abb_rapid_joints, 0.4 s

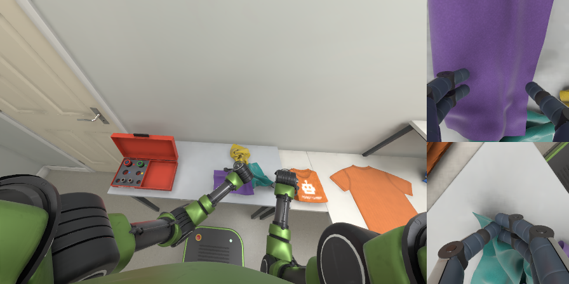R joints 14 -13 112 -17 -64 -154, 427 -339 50, 0 0 -100, -79 62 0, 0, tips 0 -5 145, 12 5 148, -12 6 147. L joints -47 11 85 -31 -69 -128, 461 -108 37, 0 0 -100, 100 1 0, 72, tips 0 45 146, 12 -44 147, -12 -44 147. Torso joints 685. Base. Camera 106 5 881, 59 5 -81, 8 -100 0
T_ROB_R: MoveAbsJ [14.1,-12.5,112.4,-17.1,-63.5,-153.6], vmax, fine, tool0;
T_ROB_R: g_MoveTo 0.0;
T_ROB_R: Set_thumb [0.0,-4.7,145.0];
T_ROB_R: Set_index [11.5,5.0,147.5];
T_ROB_R: Set_middle [-11.5,5.8,146.7];
T_ROB_L: MoveAbsJ [-47.0,10.6,85.0,-30.9,-68.9,-127.9], vmax, fine, tool0;
T_ROB_L: g_MoveTo 72.2;
T_ROB_L: Set_thumb [0.0,45.1,145.6];
T_ROB_L: Set_index [11.5,-44.0,146.7];
T_ROB_L: Set_middle [-11.5,-44.3,146.6];
Set_torso [684.6];
Set_base [0.0,0.0,0.0];

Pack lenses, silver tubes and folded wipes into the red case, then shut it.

T_ROB_R: Set_thumb [0.0,16.0,133.0];
T_ROB_R: Set_index [11.5,-14.0,138.1];
T_ROB_R: Set_middle [-11.5,-11.1,138.5];
T_ROB_L: MoveAbsJ [-47.0,10.6,84.0,-31.1,-68.1,-127.4], vmax, fine, tool0;
T_ROB_L: Set_thumb [0.0,44.7,145.8];
T_ROB_L: Set_index [11.5,-43.9,146.9];
T_ROB_L: Set_middle [-11.5,-44.4,146.5];
